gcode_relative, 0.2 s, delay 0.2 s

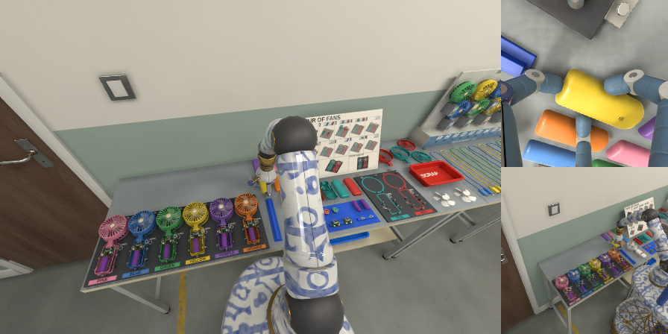R 557 -49 4, 1 -2 -100, 100 0 1, 48, tips 0 -33 136, 28 15 133, -28 15 133. Base. Camera 19 134 730, 68 -14 -72, -20 -98 0

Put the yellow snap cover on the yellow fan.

G91 G1 X-1.1 Y1.3 Z27.5 A0.0 B0.0 C0.0 S33.0
